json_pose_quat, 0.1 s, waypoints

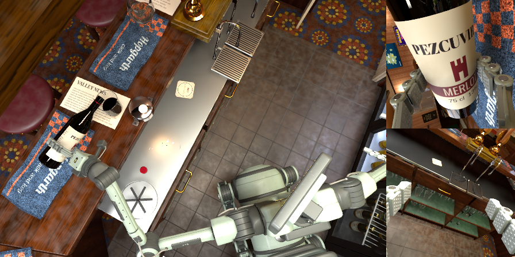R 267 -301 355, 68 67 -30, 73 -63 27, 116. L 515 757 342, 69 64 -33, -16 -32 -94, 71. Camera 224 349 1273, 23 -6 -97, -27 -96 -1
{"right": {"position": [0.267, -0.301, 0.355], "rotation": [0.141, -0.695, -0.408, -0.575], "gripper": 0.116}, "left": {"position": [0.515, 0.757, 0.342], "rotation": [0.514, -0.768, 0.278, -0.262], "gripper": 0.071}}

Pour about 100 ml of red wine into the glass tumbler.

{"right": {"rotation": [0.141, -0.695, -0.408, -0.576]}, "left": {"position": [0.514, 0.758, 0.356], "rotation": [0.534, -0.756, 0.301, -0.232], "gripper": 0.062}}
